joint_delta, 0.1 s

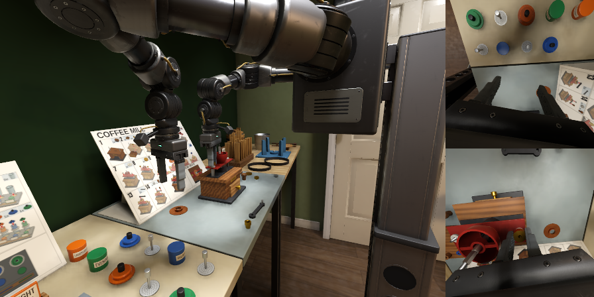R joints 95 -14 -107 76 -73 8 164, 475 87 1014, 0 0 -100, -30 95 0, 23. L joints 108 53 -123 127 -69 -2 64, 408 350 1031, 0 0 -100, 99 -11 0, 76. Torso joints 855. Base. Camera -33 698 1227, 58 -79 -19, -81 -59 -4

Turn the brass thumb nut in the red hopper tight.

R500499500499500500499515 B500500500
